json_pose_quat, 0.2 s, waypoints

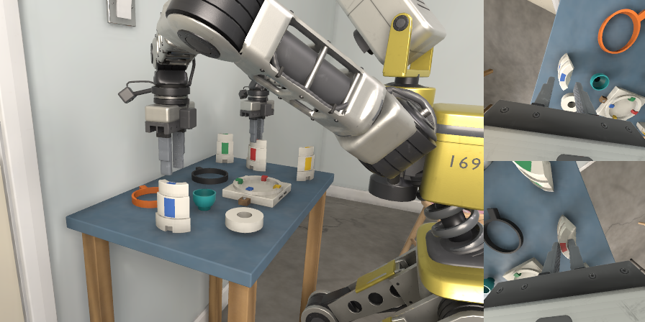R 451 -279 104, 0 -1 -100, -33 -94 1, 17. L 434 205 137, 0 -1 -100, 13 -99 1, 38. Base. Camera 45 754 333, 39 -88 -27, -91 -41 4
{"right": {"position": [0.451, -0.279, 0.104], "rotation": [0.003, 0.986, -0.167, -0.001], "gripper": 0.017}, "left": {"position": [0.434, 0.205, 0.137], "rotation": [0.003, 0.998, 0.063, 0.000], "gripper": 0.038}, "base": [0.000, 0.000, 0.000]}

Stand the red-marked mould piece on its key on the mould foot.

{"right": {"position": [0.450, -0.279, 0.105], "rotation": [0.001, 0.986, -0.167, -0.002], "gripper": 0.000}}
